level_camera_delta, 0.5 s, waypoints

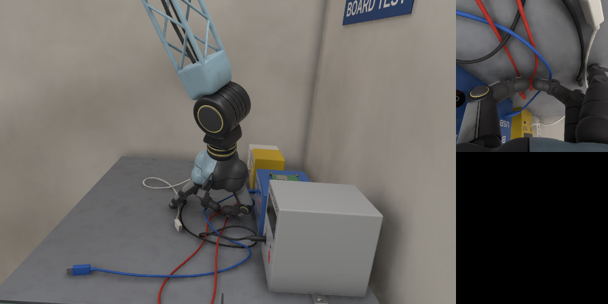R 9 368 739, 4 93 37, -92 -11 38, 3, tips 0 -16 158, 30 108 170, 0 11 160, -30 100 174. Camera 378, 2 29 96, 100 -7 0

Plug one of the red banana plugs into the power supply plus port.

R484502487500510499497t500504498i500493504m500496498r500501500
